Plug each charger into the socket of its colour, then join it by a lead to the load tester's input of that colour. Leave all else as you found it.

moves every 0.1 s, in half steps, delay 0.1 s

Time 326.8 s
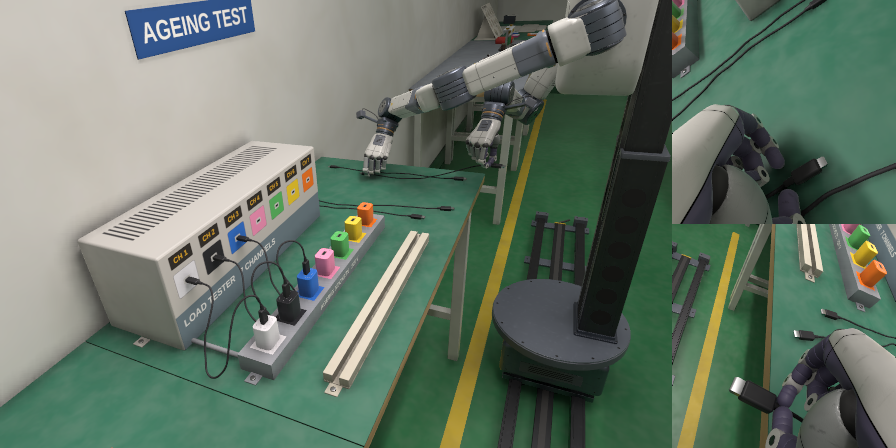C528 R602630563509599491430500429000t517535606i519549608m506545562r490543555l477542551e657611649 L520649608489599504542501591010t518471607i518435608m506456574r490460566l479460559e575571563

hold
hold
hold
Li499501501
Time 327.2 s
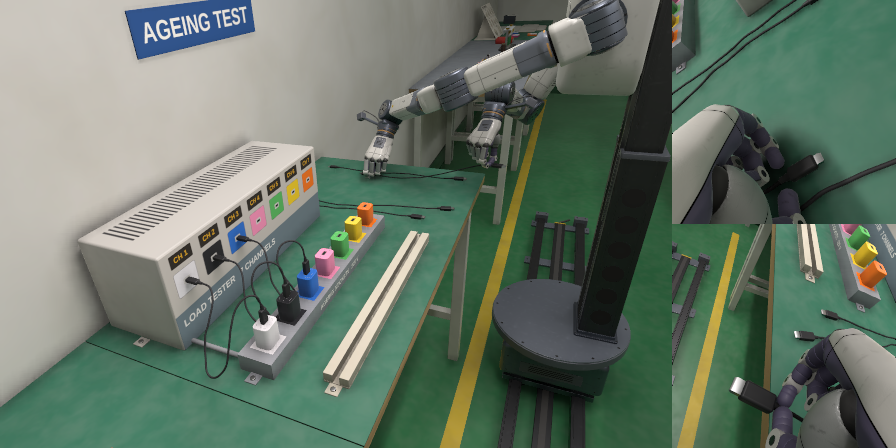C528 R603630563509599491430500429000t517535606i519549608m506545562r490543555l477542551e657611649 L520650608488599505542500591010t518471606i518435607m506456574r490460566l479460559e576572563

Lt500496501i500504501
hold
Li501505500
Lt500496500i501505500
Li500505500
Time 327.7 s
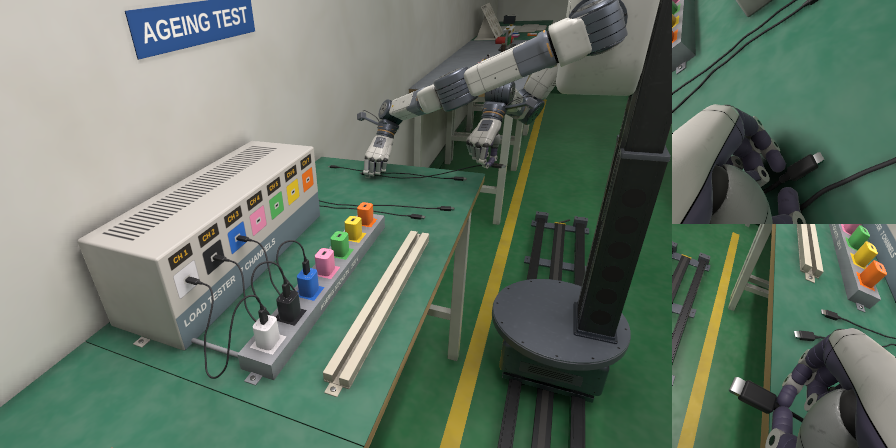C528 R603630563509599491430500429000t517535606i519549608m506545562r490543555l477542551e657611649 L520650608488599506542500591006t518469607i518438608m506456574r490460566l479460559e575572563

L498508496t499501500i500505500
Lt499503500i500505500
Lt500503500i501505500
hold
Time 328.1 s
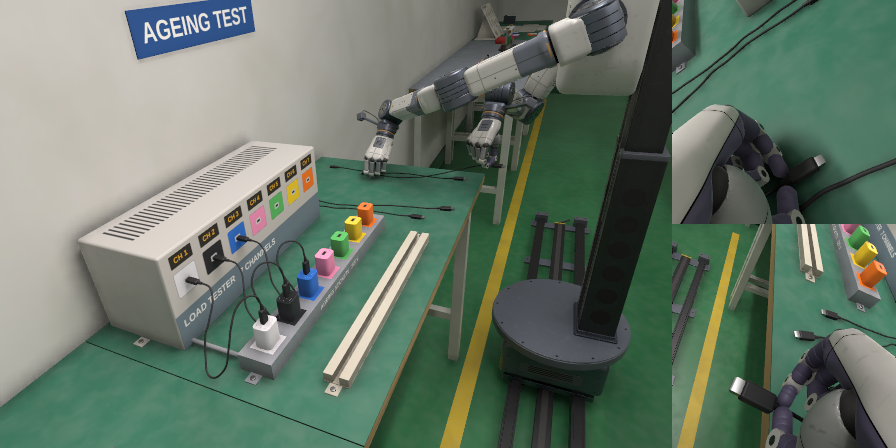C528 R603630563509599491430500429000t517535606i519549608m506545562r490543555l477542551e657612649 L519650607488599505542500591003t518469606i519444607m506456574r490460566l479460559e576572563

Li500504500
Li500504500
hold
Li501504500
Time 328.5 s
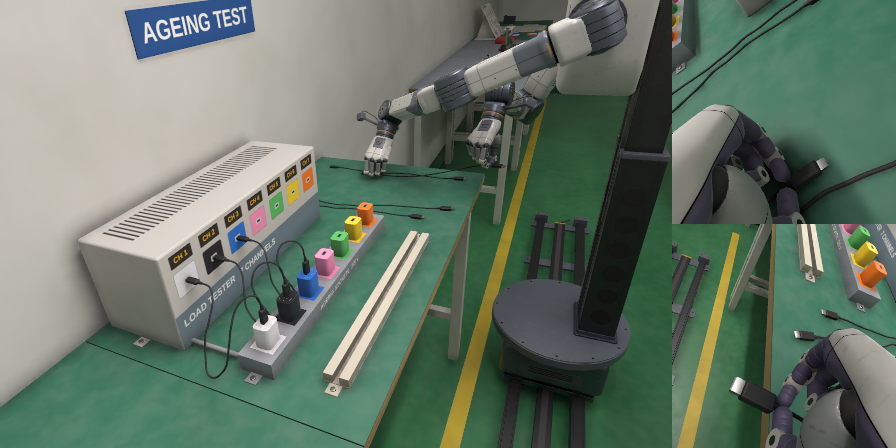C528 R603630563509599491430500429000t517535606i519549608m506545562r490543555l477542551e657611649 L519650607488599505542500591002t518470605i519449607m506456574r490460566l479460559e576572563

Lt500496500i500503499
Lt501487495i502510493m500500497r500500498l500500498
Lt503478490i504516487r500500497
Lt503478488i505518485m500500497l501500497
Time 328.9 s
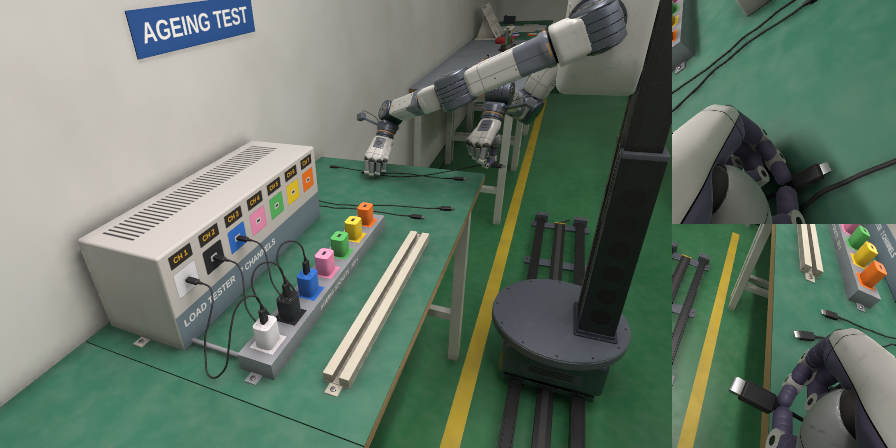C528 R603630563509599491430500429000t517535606i519549608m506545562r490543555l477542551e657611649 L520651608488599506542500591000t518467605i520451607m506456574r490460566l479460559e576572563

Lt503478487i505519484m500500497r500500497
Li505520483m500500497r500500497l501499498
Lt503478486m500500497l500500498
Lm500500497r500500497l500500498
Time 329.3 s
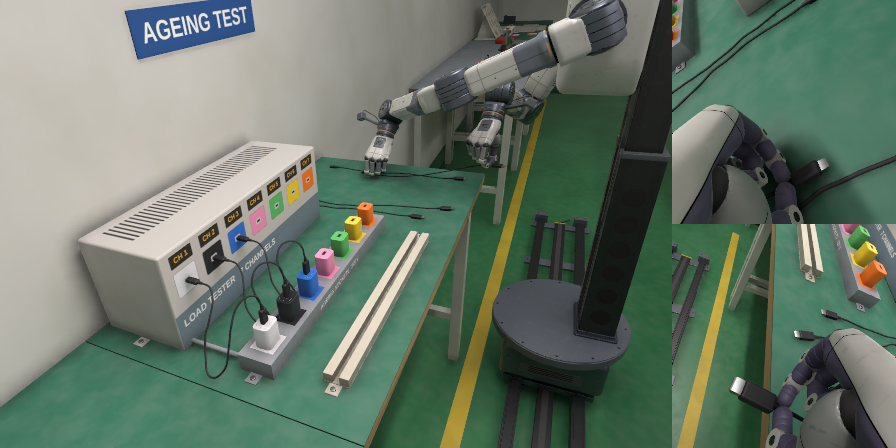C528 R603630563509599491430500429000t517535606i519549608m506545562r490543555l477542551e657611649 L520650608488599506542500591000t518465606i520451607m506456570r490460562l479460556e576572563

hold
R496492505503498502500 L498502496t503478486m500500497r500499497l500499498
R492478514507496508500 L498494496
R486460525509494512500 L498480496i505521482m500500497r500499498l500499498
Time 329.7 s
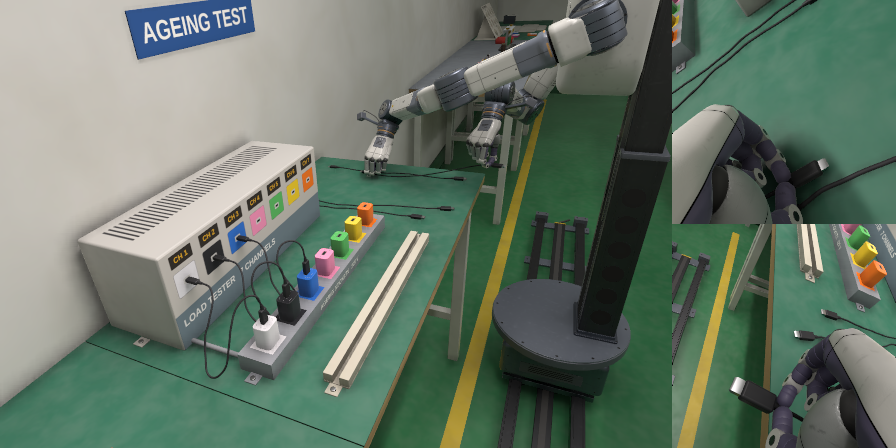C528 R603629563508599492430500429000t517535606i519549608m506545562r490543555l477542551e657611649 L520650608488599505542500591000t518465606i520451607m506456566r490460559l479460554e576572563

R484444533512492514500 L498462499t503479486i505520483r500499498l500499498
R484432540515492517500 L500438500t502483490i504516487m500499497e474466475
R483428545516490518500 L502418501t502487493i503513491r499499498l500499498
R481428546515490520500r500500501l501500500 L501400498500504500500t501488494i502511492r499499499
